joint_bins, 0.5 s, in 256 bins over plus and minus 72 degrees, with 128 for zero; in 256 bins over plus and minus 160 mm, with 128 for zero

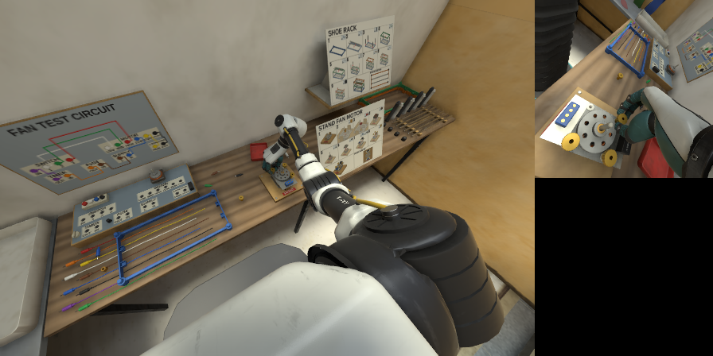R joints 34 21 62 55 -100 -92, 489 -310 891, 0 0 -100, 4 100 0, 12, tips 17 35 124, 24 62 125, 6 61 124, -10 40 60, -21 40 54. Torso joints 459. Base. Head -29 55. Camera 54 -37 1553, 50 -28 -82, -49 -87 0

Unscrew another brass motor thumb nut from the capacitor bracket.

143 122 104 114 119 95 0 128 129 127 128 127 127 128 127 127 127 129 127 128 129 127 128 128 128 128 128 128
